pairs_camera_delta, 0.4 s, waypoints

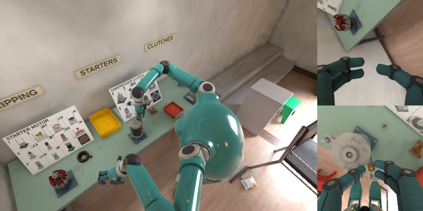R -123 82 1138, 0 68 73, 24 -71 66, 16, tips 0 -17 145, 12 16 146, -12 16 146. L -252 379 802, -60 60 52, 80 41 44, 20, tips 0 19 130, 12 -18 131, -12 -18 131. Base. Camera 1087, 0 -68 -73

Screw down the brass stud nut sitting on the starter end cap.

R: position x=+2 y=+0 z=+0 rotation rx=+0.0 ry=-34.8 rz=-37.4 grip=-1 thumb thumb_x=+0 thumb_y=+0 thumb_z=+0 middle middle_x=+0 middle_y=+1 middle_z=+0 | L: position x=+0 y=+0 z=+0 rotation rx=+0.4 ry=+0.0 rz=+0.0 thumb thumb_x=+0 thumb_y=+0 thumb_z=+0 index index_x=+0 index_y=-1 index_z=+0 middle middle_x=+0 middle_y=+0 middle_z=+0 | base forward=+0 left=+0 turn_left=+0.0
